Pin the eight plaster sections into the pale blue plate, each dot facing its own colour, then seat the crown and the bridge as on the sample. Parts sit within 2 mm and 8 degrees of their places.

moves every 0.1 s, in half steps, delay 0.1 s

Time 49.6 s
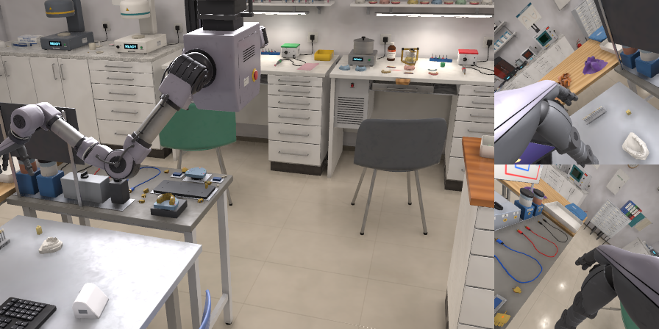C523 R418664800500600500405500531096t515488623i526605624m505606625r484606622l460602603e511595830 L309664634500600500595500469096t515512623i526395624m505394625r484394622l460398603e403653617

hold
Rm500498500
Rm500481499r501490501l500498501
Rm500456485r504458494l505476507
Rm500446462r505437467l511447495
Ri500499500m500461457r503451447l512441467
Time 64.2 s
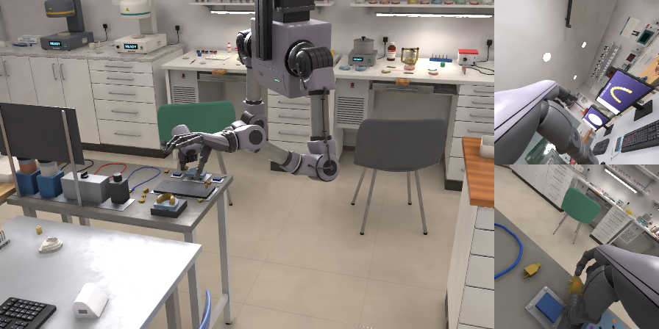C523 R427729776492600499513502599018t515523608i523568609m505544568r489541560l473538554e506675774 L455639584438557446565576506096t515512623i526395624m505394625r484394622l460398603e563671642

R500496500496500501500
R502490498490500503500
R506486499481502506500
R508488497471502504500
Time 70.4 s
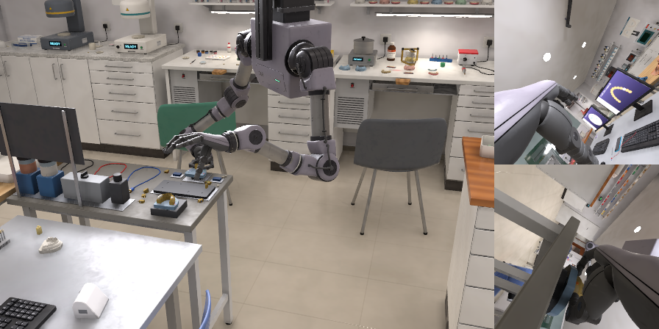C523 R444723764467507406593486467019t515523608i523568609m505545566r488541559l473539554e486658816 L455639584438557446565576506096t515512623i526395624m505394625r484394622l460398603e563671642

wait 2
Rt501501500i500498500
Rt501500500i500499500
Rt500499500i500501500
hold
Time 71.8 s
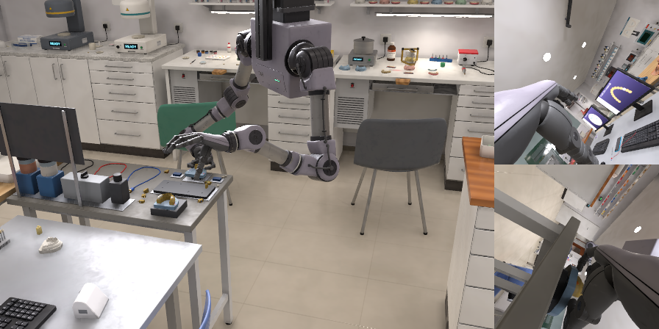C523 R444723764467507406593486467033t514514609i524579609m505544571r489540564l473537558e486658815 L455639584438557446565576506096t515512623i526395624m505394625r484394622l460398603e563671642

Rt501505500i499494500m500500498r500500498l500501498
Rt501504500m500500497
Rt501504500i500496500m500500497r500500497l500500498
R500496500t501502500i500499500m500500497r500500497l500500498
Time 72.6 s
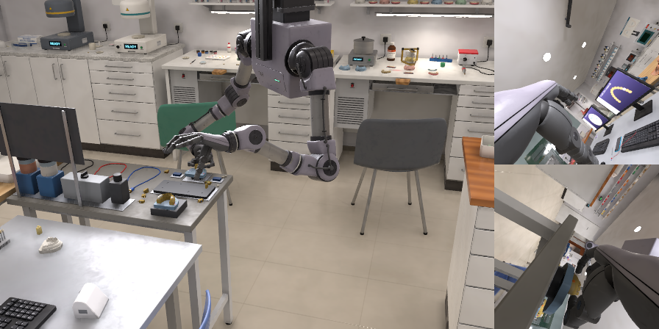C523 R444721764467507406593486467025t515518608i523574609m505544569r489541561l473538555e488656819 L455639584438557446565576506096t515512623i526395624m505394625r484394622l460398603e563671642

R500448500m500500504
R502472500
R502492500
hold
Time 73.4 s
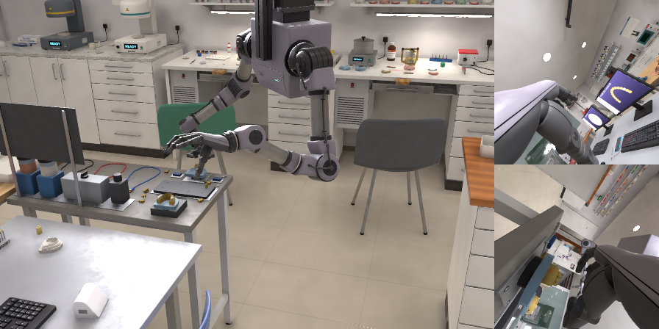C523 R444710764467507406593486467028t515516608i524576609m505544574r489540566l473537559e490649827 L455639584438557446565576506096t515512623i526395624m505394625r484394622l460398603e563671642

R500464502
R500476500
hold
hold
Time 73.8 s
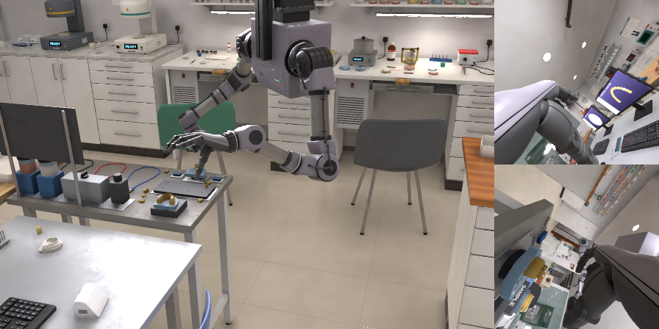C523 R444703764467507406593486467028t515516608i524576609m505544574r489540566l473537559e490644833 L455639584438557446565576506096t515512623i526395624m505394625r484394622l460398603e563671642

hold
Ri500501501
Rt500498504i500503505
Rt500492511i501512513
Rt500482515i502523514
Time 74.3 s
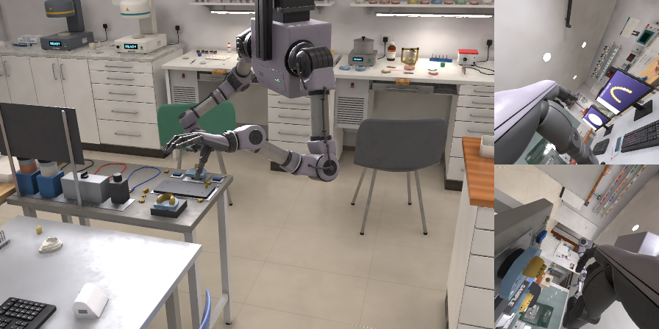C523 R444703764467507406593486467030t515516609i524577611m505544574r489540566l473537559e490644833 L455639584438557446565576506096t515512623i526395624m505394625r484394622l460398603e563671642

Rt500476510i503528506
Rt500482503i501511502
hold
Rt500496499i500498501
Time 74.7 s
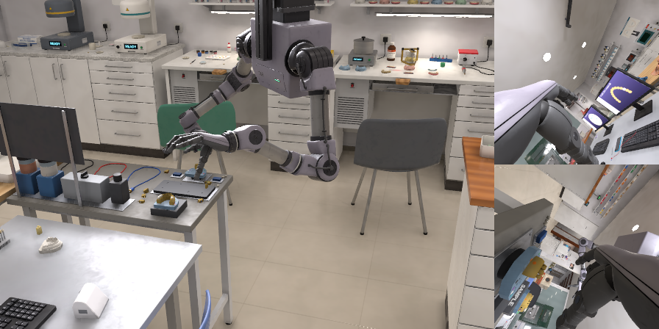C523 R444703764467507406593486467069t515491624i526607624m505544574r489540566l473537559e490644833 L455639584438557446565576506096t515512623i526395624m505394625r484394622l460398603e563671642

hold
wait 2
B500500506
B500500516
B500500529
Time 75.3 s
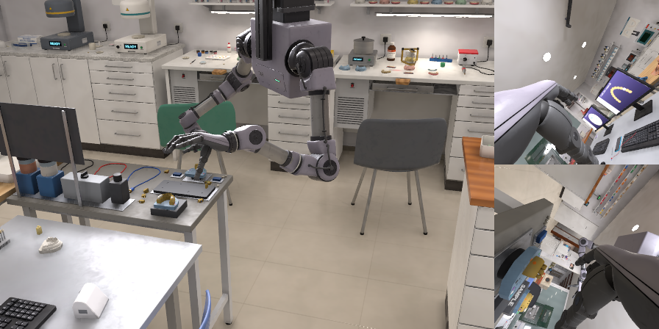C523 R444703764468507406593486467071t515487623i526604625m505544574r489540566l473537559e490644832 L455639584438557446565576506096t515512623i526395624m505394625r484394622l460398603e563671642

B500500540
B499500552
B499500561
B499500570
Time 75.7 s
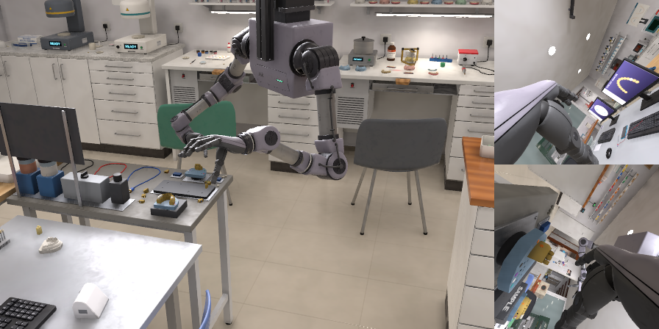C523 R440703753478507403596486477071t515487623i526604625m505544574r489540566l473537559e479644827 L471639575444557440564576513096t515512623i526395624m505394625r484394622l460398603e572670645

B500499576
B500499580
B500499582
B499500583
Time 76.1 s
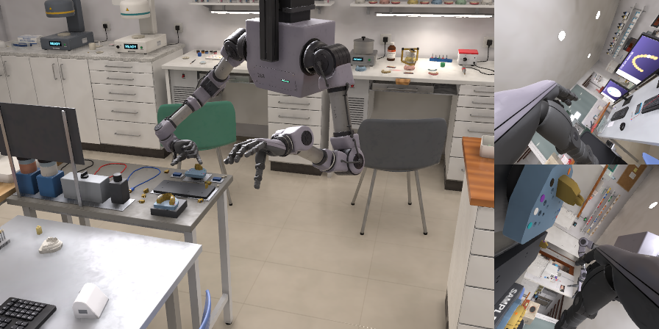C523 R436703735496507400599486495071t515487623i526604625m505544574r489540566l473537559e458644812 L499639565456557431561576524096t515512623i526395624m505394625r484394622l460398603e587670653

B499500581
B499500580
B500500573
B500500568
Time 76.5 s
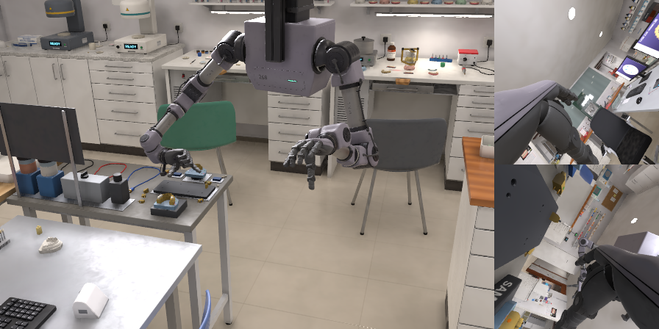C523 R437703708522507403597486521071t515487623i526604625m505544574r489540566l473537559e440644790 L542639560475557422552576539096t515512623i526395624m505394625r484394622l460398603e603670666

B500500559
B499500551
B499500540
B500500527
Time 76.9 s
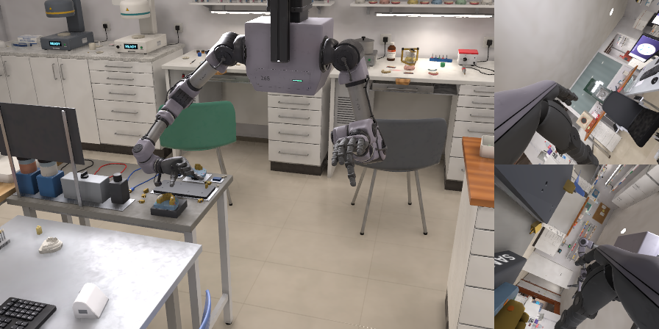C523 R441703690539507408592486538071t515487623i526604625m505544574r489540566l473537559e430644772 L570639563489557419545576547096t515512623i526395624m505394625r484394622l460398603e612670678

B500499514
hold
hold
hold
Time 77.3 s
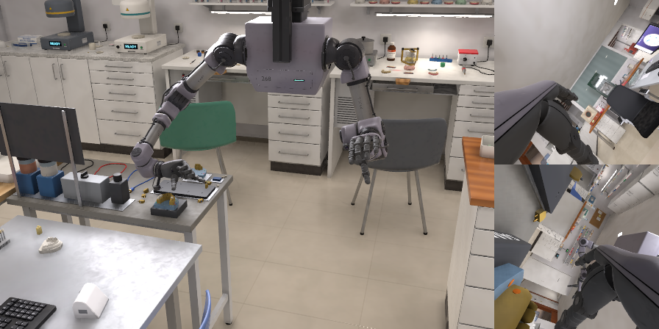C523 R443703685544507410590486542071t515487623i526604625m505544574r489540566l473537559e428644766 L579639565494557418542576550096t515512623i526395624m505394625r484394622l460398603e613671682

hold
hold
R491496507501496504500t500502501i500498501
R482492512503490510500t500505502i499495501
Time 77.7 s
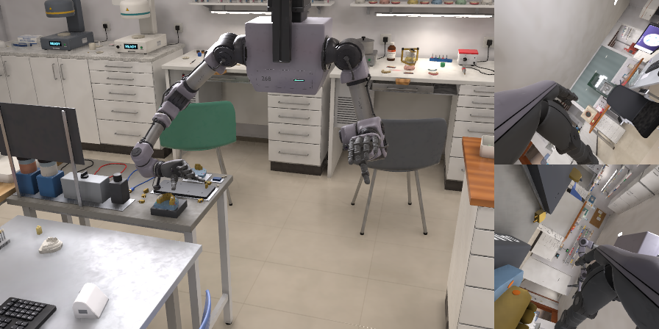C523 R443703685543507410590486542071t515487623i526604625m505544574r489540566l473537559e428644766 L578639565494557418542576550096t515512623i526395624m505394625r484394622l460398603e613671682

R471496519504484519500t500508501i499492500
R467502522505478523500t500510501i499491500
R465508524507476527500t500511500i499491499
R465510524506474529500i499490500
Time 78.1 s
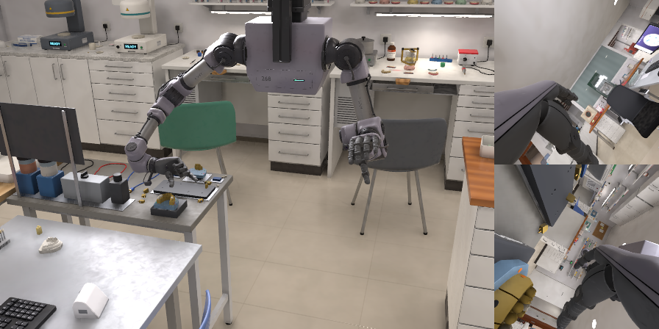C523 R438703690553516417585496553057t515497625i525593626m505544574r489540566l473537559e423639766 L578639565494557418542576550096t515512623i526395624m505394625r484394622l460398603e613671682

R467510524506474529500t500504498i499490500
R467508522506474529500t500503498i499490500
R469508520507474527500t500506500i499490500
R471508521507474527500t500508500i499489500
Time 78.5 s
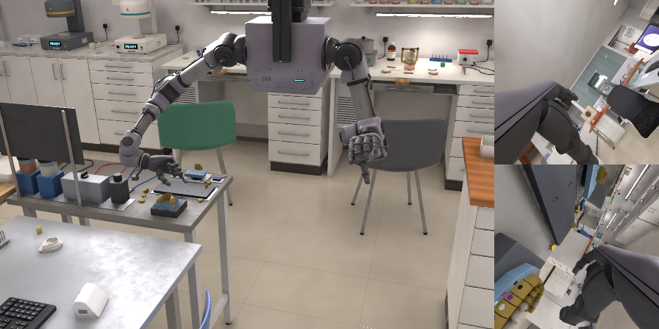C523 R431705695562531428573510568042t515505624i523580625m505544574r489540566l473537559e419635764 L578639565494557418542576550096t515512623i526395624m505394625r484394622l460398603e613671682

R471508519506476529500t500510500i499489500
R471508521506474529500t500510500i500495500
R473508521508474529500t500509500i500496500
R475508519508474529500t500509500i500497500
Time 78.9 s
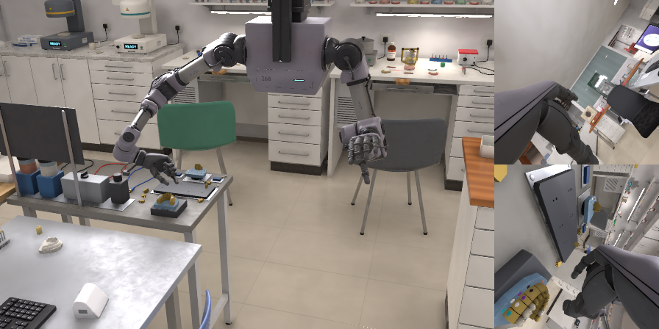C523 R426707699566545440559519579026t515515624i522569625m505544574r489540566l473537559e416632763 L578639565494557418542576550096t515512623i526395624m505394625r484394622l460398603e613671682

R475508519506474529500t500499500i500498500
R473508519506474529500t500503500i499493499m500500498r500500498l500501499
R475508519506476529500t500502500i500499500m500500501r500500501l500501500
R475506519507476527500t500505500i500501500m500500501r500500501l500500501
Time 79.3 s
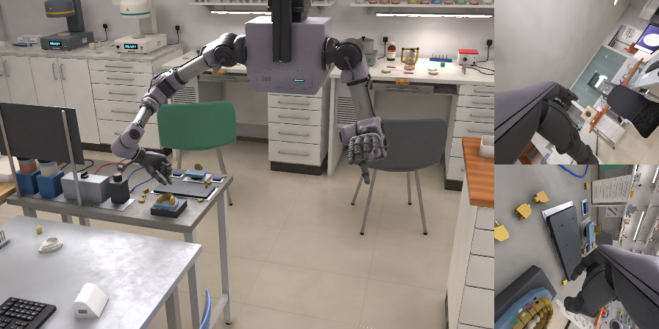C523 R420710704564563457536525590017t515521624i522564625m505544573r489540565l473538559e415630763 L578639565494557418542576550096t515512623i526395624m505394625r484394622l460398603e613671682

R475508519506474529500t500502500i500501500m500500501r500500501l500500501
R477508519506474529500t500505499i500495499m500500498r500500498l500500499
R479510520506474529500t500502500i500501500m500500499r500500499l500499500
R477508519506474529500m500500501r500500501l500499500
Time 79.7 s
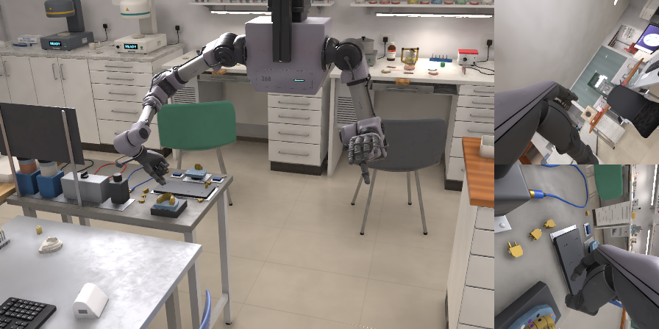C523 R414712709557577471513526596012t515526624i522563625m505544573r489540565l473538559e415629764 L578639565494557418542576550096t515512623i526395624m505394625r484394622l460398603e613671682

R477510519508474529500m500500501r500500501
R477510519506476529500
R477510519506476529500
R477510521506474529500l500501500
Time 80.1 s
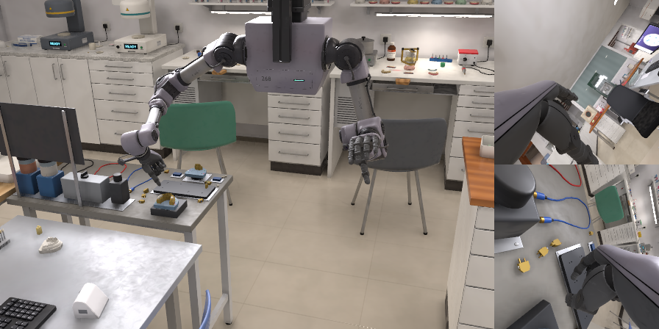C523 R409714713544589484491522597014t515526624i522566625m505544574r489540566l473537559e419633766 L578639565494557418542576550096t515512623i526395624m505394625r484394622l460398603e613671682

R477512521506474529500
R477512523506474529500
R475512523506476529500
R475512523508476529500
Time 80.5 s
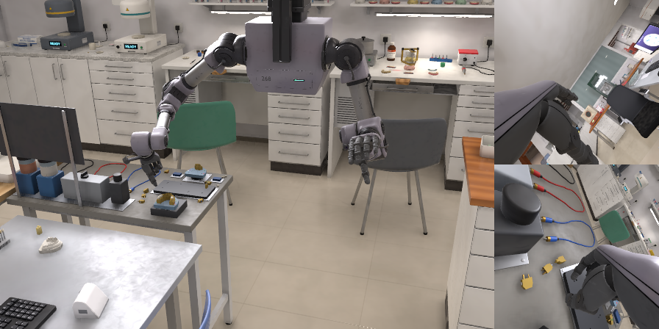C523 R403717718527596495469514594014t515526624i522566625m505544574r489540566l473538559e425639769 L578639565494557418542576550096t515512623i526395624m505394625r484394622l460398603e613671682

R475514525508474529500
R474516527506474529500
R474516529506474529500
R474518529507476527500
